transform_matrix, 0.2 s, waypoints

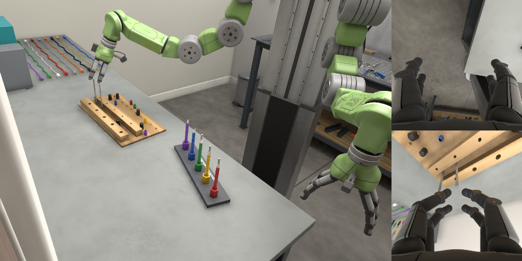R 436 -650 168, 33 -25 -91, 61 79 0, 19, tips 19 -17 147, 18 18 147, -18 17 146, -18 -18 147. L 452 375 177, 0 0 -100, 0 -100 0, 126, tips 18 74 147, 18 -74 147, -18 -74 147, -18 74 147. Base. Camera 1054 394 670, -67 -51 -54, -65 76 8
right matrix: -0.719 0.614 0.326 0.436 0.561 0.789 -0.251 -0.650 -0.411 0.002 -0.912 0.168; gripper: 0.019; thumb: 0.019 -0.017 0.147; index: 0.018 0.018 0.147; middle: -0.018 0.017 0.146; ring: -0.018 -0.018 0.147
left matrix: 1.000 0.000 -0.002 0.452 0.000 -1.000 0.002 0.375 -0.002 -0.002 -1.000 0.177; gripper: 0.126; thumb: 0.018 0.074 0.147; index: 0.018 -0.074 0.147; middle: -0.018 -0.074 0.147; ring: -0.018 0.074 0.147
base: 0.000 0.000 0.000

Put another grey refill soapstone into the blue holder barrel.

right matrix: -0.717 0.615 0.329 0.437 0.558 0.789 -0.258 -0.650 -0.418 -0.001 -0.909 0.166
left matrix: 1.000 0.000 -0.001 0.452 0.000 -1.000 0.000 0.375 -0.001 0.000 -1.000 0.177
